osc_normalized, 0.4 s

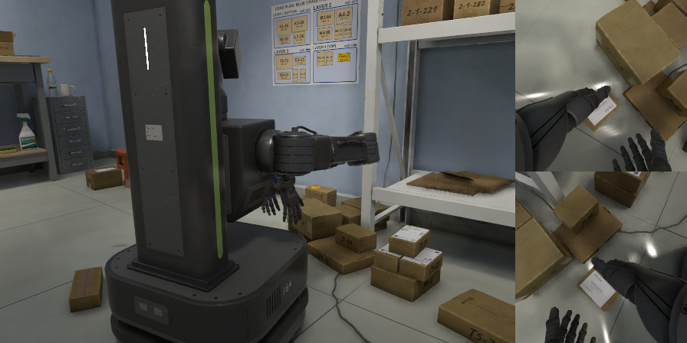R 505 24 224, 50 61 -62, -17 -63 -76, 31, tips 58 74 73, 27 113 88, 5 121 93, -18 114 89, -40 96 77. L 509 47 223, -28 -74 -61, -46 -46 76, 31, tips 57 -74 73, 27 -113 89, 5 -122 93, -18 -114 89, -40 -96 77. Base. Camera -746 -584 673, 84 49 -22, 50 -87 -3

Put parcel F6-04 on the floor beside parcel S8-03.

[0.007, 0.041, -0.380, 0.025, -0.017, 0.010, 0.23, 0.000, 0.000, 0.000, 0.000, 0.000, 0.000, 0.000, 0.000, 0.000, 0.000, 0.000, 0.000, 0.000, 0.000, 0.000, 0.049, 0.036, -0.374, -0.026, 0.007, 0.021, 0.23, 0.000, 0.000, 0.000, 0.000, 0.000, 0.000, 0.000, 0.000, 0.000, 0.000, 0.000, 0.000, 0.000, 0.000, 0.000, 0.000, 0.000, 0.000]
